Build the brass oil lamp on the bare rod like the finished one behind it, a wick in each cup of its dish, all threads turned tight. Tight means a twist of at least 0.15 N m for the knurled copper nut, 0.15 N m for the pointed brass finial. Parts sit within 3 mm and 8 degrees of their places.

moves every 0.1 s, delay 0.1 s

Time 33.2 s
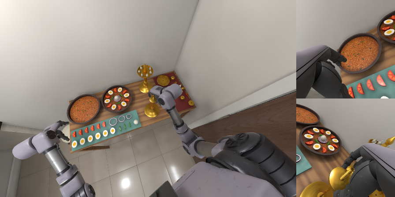C565 R510664328492599493432500573032t515513624i523575625m505545563r488543555l472540551e563653250 L366670270507600496547493412096t515512623i526395624m505394625r484394622l460398603e429640196

R502522502491500508500
R503531502492500507500
R501537500496500504500
R500541500
R501544500
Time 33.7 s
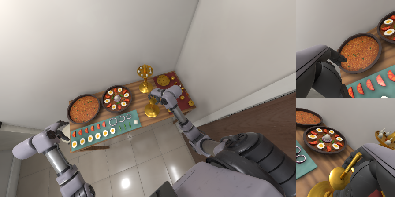C565 R510679328484597483432501573032t516513624i523575625m505545563r488543555l472540551e574652250 L366670270507600496547493412096t515512623i526395624m505394625r484394622l460398603e429640196

R500544500
R500543500500500500500t503529494
R501543500
R501541500
R501532500
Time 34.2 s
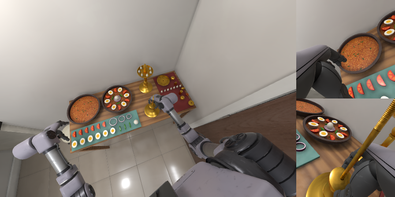C565 R510700328483597483432501573032t515513624i523575625m505545563r488543555l472540551e572652247 L366670270506600496547493412096t515512623i526395624m505394625r484394622l460398603e429640196

R500520500
R501510500
hold
hold
hold
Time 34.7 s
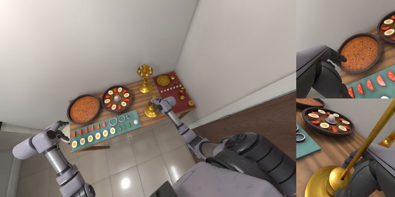C565 R510710328484597483432501573032t515513624i523575625m505545563r488543555l472540551e571652247 L366670270506600496547493412096t515512623i526395624m505394625r484394622l460398603e429640196

R500501500500499500500t502515498i499486497
R500501500500498500500t500501500i500499500
Rt500499500i500501500
hold
Rt500499500i500500499
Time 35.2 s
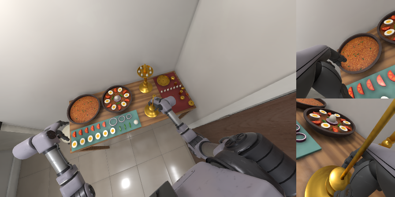C565 R510711328484597483430501572035t514511624i523578626m505545563r488543555l472540551e571652248 L366670270507600496547493412096t515512623i526395624m505394625r484394622l460398603e429640196

R501499501t500499500i500501500
R507494508t500495500i500504500m500500501r500500501
R515488516500501500500t501494500i501509500m500499505r500498505l500499504
R524488519500506500500i501509500m500500506r500497506
R533492518499512501500m500500506r500497507l500499504
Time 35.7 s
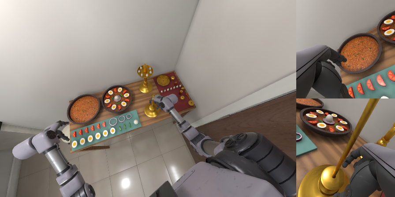C565 R515707332484597483432501573043t515506624i524584625m505545566r488542558l472540553e574652251 L366670270507600496547493412096t515512623i526395624m505394625r484394622l460398603e429640196

R547499516499520501500t500499500i500502500m500500506r500499506l500499504
R559502518499527501500m500499505l500499504
R564503518499530501500m500499504l500499504
R564504518500532501500r500500501l500499502
R566506517500535502500
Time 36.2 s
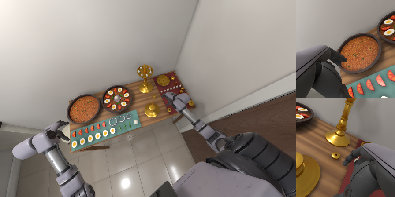C565 R546707344475596492476502597046t515505624i524588625m505544574r489540565l473538559e600644252 L366670270507600496547493412096t515512623i526395624m505394625r484394622l460398603e429640196

R567508515500537502500
R566508514500537501500
R565508512501537501500
R560507511501531501500
R552507509501525500500
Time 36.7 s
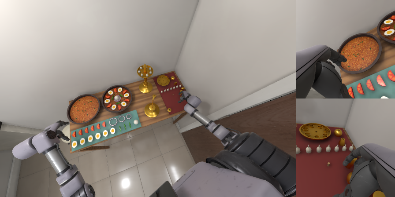C565 R581711351471595509539503592046t515505624i524588625m505544574r489540566l473538559e613636252 L366670270507600496547493412096t515512623i526395624m505394625r484394622l460398603e429640196

R538505507501517500500
R522503504500509500500
R510501502
hold
hold
